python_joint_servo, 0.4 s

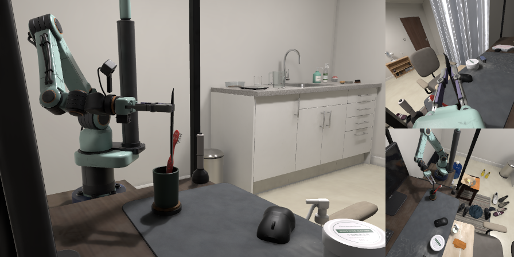R joints 18 28 38 128 -66 -4 117, 256 309 236, -3 100 -3, 100 3 2, 8. Camera 917 513 326, -96 -21 -19, -21 98 -1
arm.servo_j([0.317, 0.492, 0.668, 2.237, -1.158, -0.076, 2.038])
arm.gripper.move(0.008)

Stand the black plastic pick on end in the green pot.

arm.servo_j([0.263, 0.695, 0.611, 2.278, -1.126, -0.093, 1.801])
arm.gripper.move(0.000)
